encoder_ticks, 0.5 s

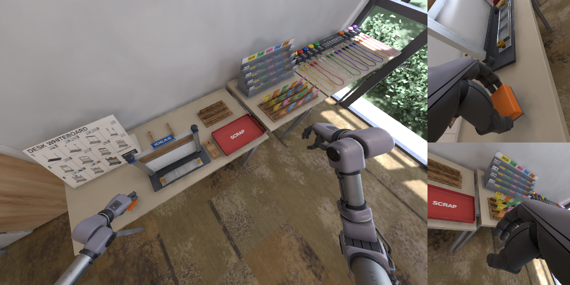R joints 14 39 121 36 -92 19, 501 -400 347, 0 0 -100, 100 0 0, 33, tips 15 23 124, 23 70 125, 5 71 125, -11 40 66, -27 37 59. L joints -44 46 111 30 -23 -15, 277 445 65, 13 21 -97, -86 52 0, 54, tips 15 -13 124, 24 -82 125, 5 -82 125, -12 -43 55, -28 -40 51. Torso joints 532. Base. Head 0 63. Camera 223 0 885, 45 0 -89, 0 -100 0
2204,2495,3428,2453,1005,2266,33,15,23,124,23,70,125,5,71,125,-11,40,66,-27,37,59,1548,2569,3307,2392,1792,1878,54,15,-13,124,24,-82,125,5,-82,125,-12,-43,55,-28,-40,51,532,0,0,2048,2048,2765

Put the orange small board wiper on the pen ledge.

2204,2495,3427,2453,1005,2265,33,15,22,124,23,71,125,5,71,125,-11,40,66,-27,38,59,1592,2538,3348,2415,1709,1819,39,18,-42,118,23,-66,123,5,-66,122,-12,-43,55,-27,-40,51,532,0,0,2048,2047,2765
